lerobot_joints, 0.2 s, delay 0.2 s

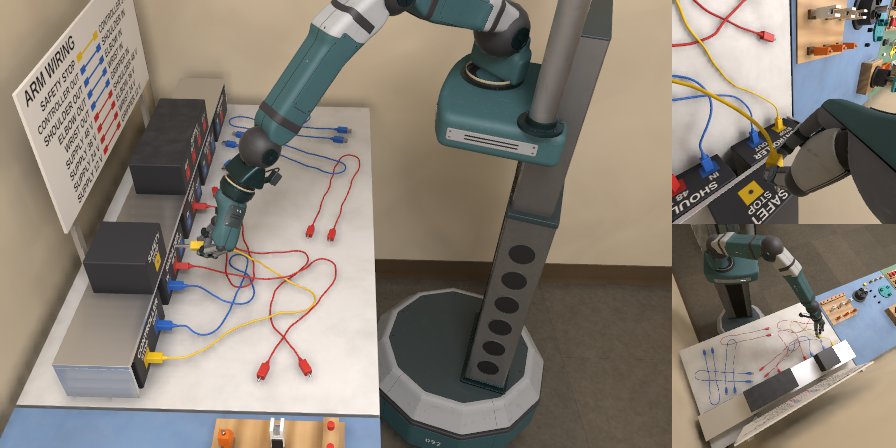R joints -54 58 79 6 -84, 503 546 998, 74 -1 -68, -38 82 -43, 3, tips 17 35 124, 17 60 126, 7 45 62. Torso joints 798. Base. Camera -21 1272 1814, 24 -71 -66, -94 -34 1
{"j1.pos": -53.5, "j2.pos": 57.9, "j3.pos": 78.9, "j4.pos": 6.2, "j5.pos": -84.0, "grip.pos": 3, "thumb_x.pos": 16.8, "thumb_y.pos": 34.5, "thumb_z.pos": 124.2, "index_x.pos": 16.6, "index_y.pos": 59.7, "index_z.pos": 125.5, "middle_x.pos": 6.8, "middle_y.pos": 44.8, "middle_z.pos": 62.5, "t1.pos": 797.5, "forward.pos": 0.0, "left.pos": 0.0, "turn_left.pos": 0.0}

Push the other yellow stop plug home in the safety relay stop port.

{"j1.pos": -51.8, "j2.pos": 67.0, "j3.pos": 68.0, "j4.pos": 11.8, "j5.pos": -87.8, "grip.pos": 0, "thumb_x.pos": 17.3, "thumb_y.pos": 53.5, "thumb_z.pos": 118.4, "index_x.pos": 18.7, "index_y.pos": 42.0, "index_z.pos": 118.9, "middle_x.pos": 6.7, "middle_y.pos": 44.7, "middle_z.pos": 62.6, "t1.pos": 797.6, "forward.pos": 0.0, "left.pos": 0.0, "turn_left.pos": 0.0}
